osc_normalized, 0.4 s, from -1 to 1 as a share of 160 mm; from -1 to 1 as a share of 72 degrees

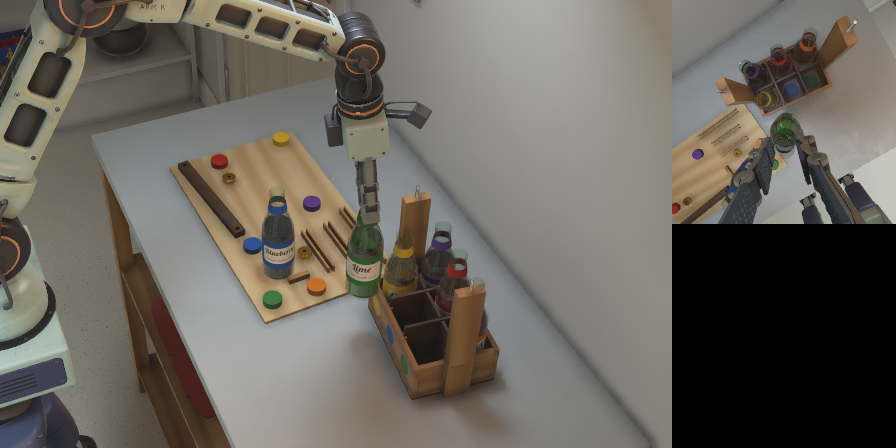R 571 -50 302, 11 -2 -99, -28 -96 -1, 29. Base. Camera 35 -1055 1309, 32 66 -68, 91 -41 3

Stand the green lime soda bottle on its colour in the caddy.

[0.233, -0.531, 0.009, -0.004, 0.005, -0.146, 1.00, 0.000, 0.000, 0.000]
